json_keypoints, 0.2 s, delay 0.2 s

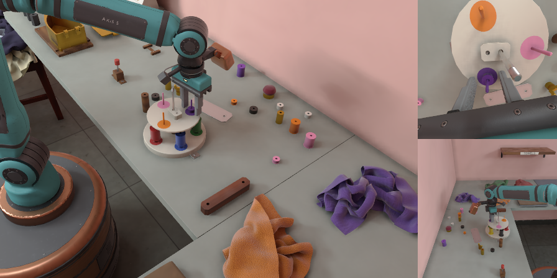R 515 -350 106, 0 0 -100, -21 98 0, 42. Base. Camera 28 -1089 817, 44 58 -69, 82 -58 3
{"arm": {"points": [515.0, -349.6, 225.9, 521.7, -380.1, 106.0, 508.4, -319.4, 105.9]}, "base": [0.0, 0.0, 0.000]}

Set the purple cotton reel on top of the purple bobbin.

{"arm": {"points": [559.4, -327.1, 245.3, 570.6, -361.5, 125.3, 548.3, -292.8, 125.3]}, "base": [0.0, -0.1, 0.000]}
